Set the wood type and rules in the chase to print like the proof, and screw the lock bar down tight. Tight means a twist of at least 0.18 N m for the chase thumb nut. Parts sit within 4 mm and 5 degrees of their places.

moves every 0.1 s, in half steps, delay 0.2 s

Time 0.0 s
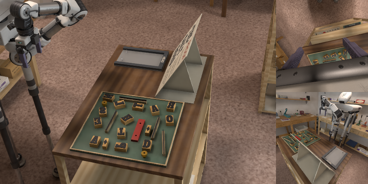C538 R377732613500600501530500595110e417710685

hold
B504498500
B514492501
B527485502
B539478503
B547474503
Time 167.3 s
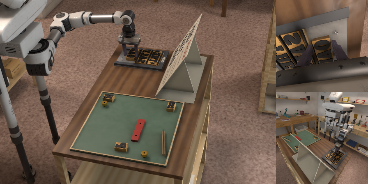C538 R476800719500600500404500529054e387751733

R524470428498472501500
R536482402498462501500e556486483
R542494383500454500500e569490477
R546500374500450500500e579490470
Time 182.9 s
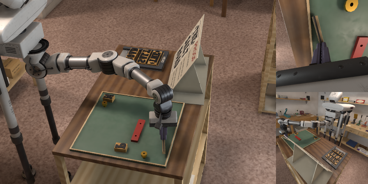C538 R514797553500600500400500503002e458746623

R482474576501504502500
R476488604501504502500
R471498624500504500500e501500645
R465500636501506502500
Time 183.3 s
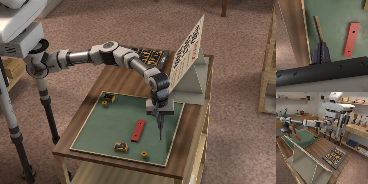C538 R511790565500600500400500506002e459741635

R465500640501506502500
R466500642501506502500
R466502642501506502500
R465502640501506502500
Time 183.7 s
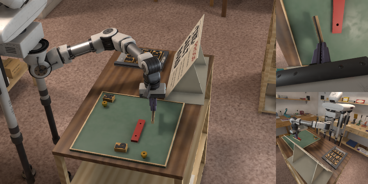C538 R504790594501600500400501510002e457741666

R465502640501506502500
R466502642501506502500
R466500642501506502500
R466500642501506502500
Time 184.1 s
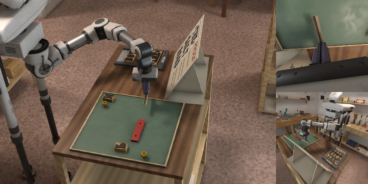C538 R496790623501600500401501514002e445741693

R466500642501506502500
R465502640501506502500
R465502640501506502500
R467500640502506499500
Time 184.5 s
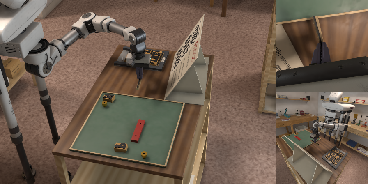C538 R488790654500600500402500519002e427743714

R467500640502506499500e401492547
R465502640501506502500e403484538
R465504640501506502500e412498530
R467508640e419508525
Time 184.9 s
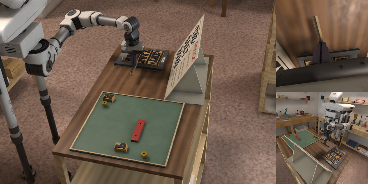C538 R481790684500600500403500523002e406745727

R469512634502504499500e431514519
R471514624502506499500
R474514600
R482512576501502502500
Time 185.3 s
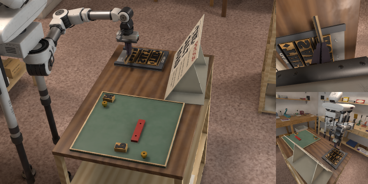C538 R473792713500600500404500527002e388746732

R489510546
R495506521502502499500
R499502507
hold
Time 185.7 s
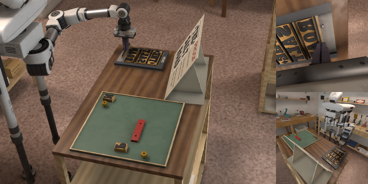C538 R470794727500600500404500529002e381748734

hold
hold
R501504497502500499500
R501510497506498499500
R499514498508498498500
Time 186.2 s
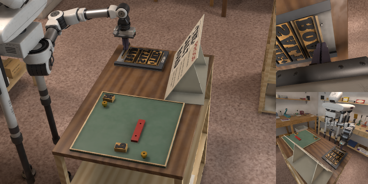C538 R470795728500600500404500529002e381748734

R499514498508500498500
R500514500
R500512500502500499500
R499508498
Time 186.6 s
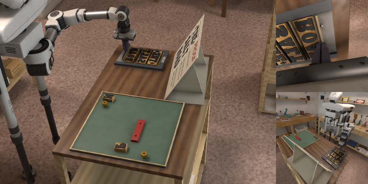C538 R470797727501600505404500529002e380748734

R498504496
R498502496
R498502496
R499504498496500502500
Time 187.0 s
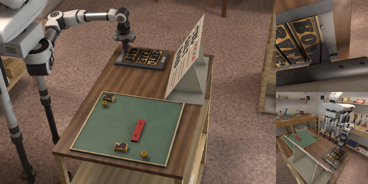C538 R470799727502600506404500529002e380749734

R500506500492500502500
R503506501490500503500
R504502500492500502500
R509500500
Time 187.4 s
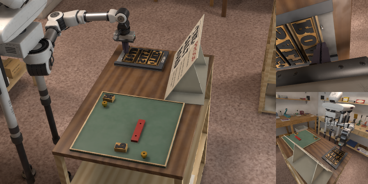C538 R469800727501600503404500529002e380750734

R511500499
R512500496
R510500497
R506500499
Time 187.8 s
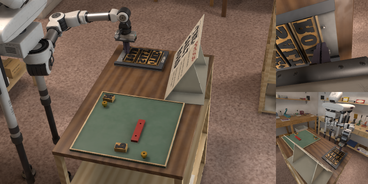C538 R471800726500600500404500529002e382751734

hold
R496500500
R490500503
R488500504
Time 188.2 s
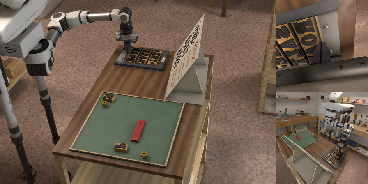C538 R472800726500600500404500529002e383751734

R490502503
R494506501
R498508501
R500508500
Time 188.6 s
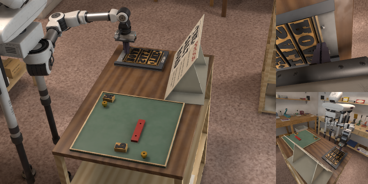C538 R470800727500600500404500528002e381751734

R500508500
R500506500
hold
hold
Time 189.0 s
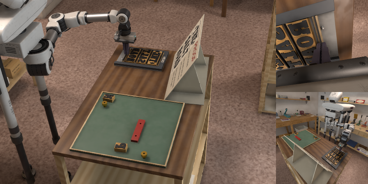C538 R470802727500600500404500529002e381752734

R500502500500500500510
R500502500500500500507
hold
R500502500
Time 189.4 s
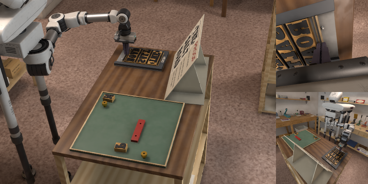C538 R470802727500600499404500528002e381752734

hold
hold
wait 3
R498494496
R496490493
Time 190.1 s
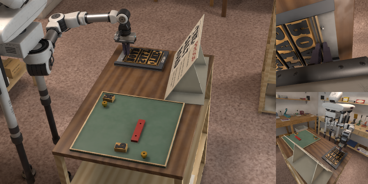C538 R470802727500600499404500528008e381752734

R495488494
R493488499
R490492503
R485496505
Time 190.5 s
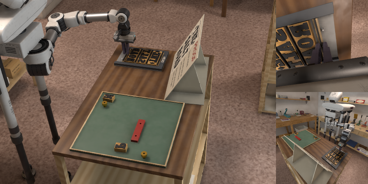C538 R469800725500600499404500529008e380751734

R480500505
R479506506
R485514505
R495520503
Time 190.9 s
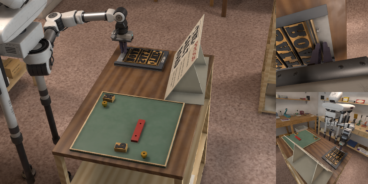C538 R466800727500600499404500529008e377751734

R500520500
R504516498
R504510498
R506504499
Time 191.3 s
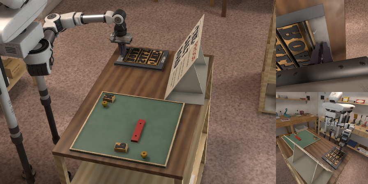C538 R464804727500600499404500528008e375753735

R510500497
R513500496
R512500496
R506500499
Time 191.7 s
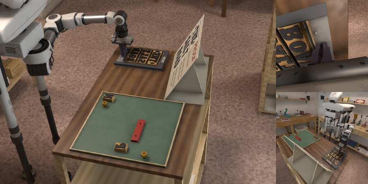C538 R466804727500600499404500529008e376753735

R498500501
R494500501
hold
hold
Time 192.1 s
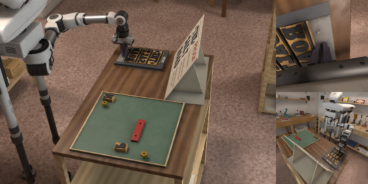C538 R467805726500600499404500529008e378753734

hold
R498496501
R498492501
R498486501
R500480500
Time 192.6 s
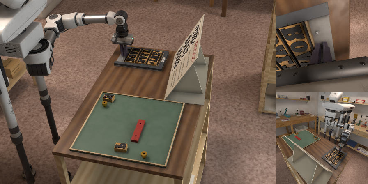C538 R466804726500600499404500528008e377753734

R501470493
R503462483501500502534
R504460460
R509466433
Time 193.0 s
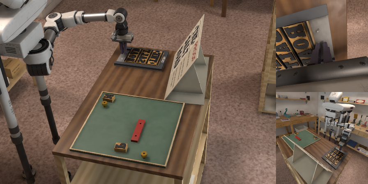C538 R466800726500600499404500528008e377751734

R514480403
R516492380
R518498366
R518500361499498498500
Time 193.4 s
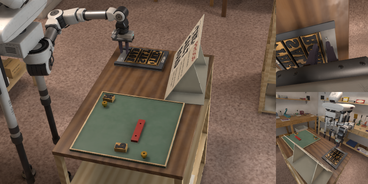C538 R468793712500600500404500528029e382746733

R519500359
R518500357
R518500357498500501500
R519502359
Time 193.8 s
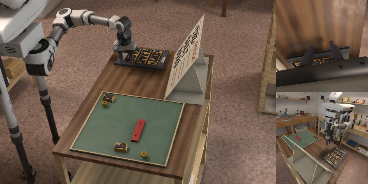C538 R472792683500600500404500527042e396743730

R519500359
R519500359498498501500
R519500359e600492423
R519500359e596494414
